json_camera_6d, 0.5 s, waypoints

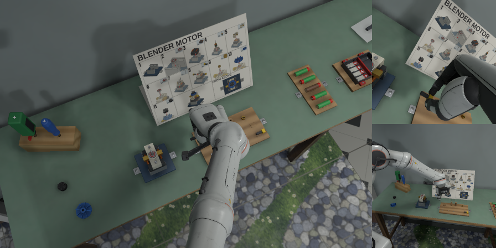R 44 37 1090, -2 40 92, -30 -88 38, 1, tips 22 50 176, 23 80 178, 9 64 89, -14 60 80, -31 59 73. Base. Camera 1928, 0 -40 -92
{"arm": {"position": [0.044, 0.037, 1.090], "rotation": [-0.952, 0.270, -0.141, -0.304, -0.876, 0.375], "gripper": 0.001, "thumb": [0.022, 0.050, 0.176], "index": [0.023, 0.080, 0.178], "middle": [0.009, 0.064, 0.089], "ring": [-0.014, 0.060, 0.080], "little": [-0.031, 0.059, 0.073]}, "base": [0.000, 0.000, 0.000]}

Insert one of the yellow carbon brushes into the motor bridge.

{"arm": {"position": [-0.041, 0.070, 1.082], "rotation": [-0.944, 0.305, -0.125, -0.329, -0.866, 0.377], "gripper": 0.000, "thumb": [0.023, 0.061, 0.172], "index": [0.025, 0.069, 0.174], "middle": [0.009, 0.064, 0.089], "ring": [-0.014, 0.060, 0.080], "little": [-0.030, 0.059, 0.073]}, "base": [0.000, 0.000, 0.000]}
